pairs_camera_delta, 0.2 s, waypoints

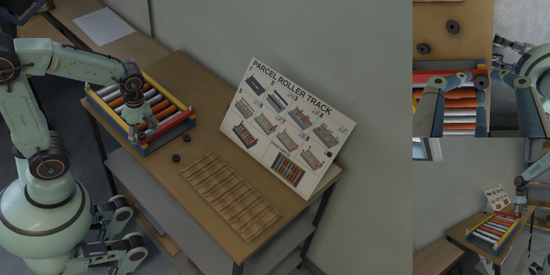R -221 -10 1359, 1 67 74, -99 13 -11, 40, tips 0 -28 146, 24 14 146, -24 14 147. Base. Camera 1108, 0 -66 -75

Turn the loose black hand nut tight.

position x=+0 y=+0 z=+0 rotation rx=+0.1 ry=-0.3 rz=+0.0 grip=-1 thumb thumb_x=+0 thumb_y=+1 thumb_z=+0 index index_x=+1 index_y=+0 index_z=+0 middle middle_x=+0 middle_y=+0 middle_z=+0
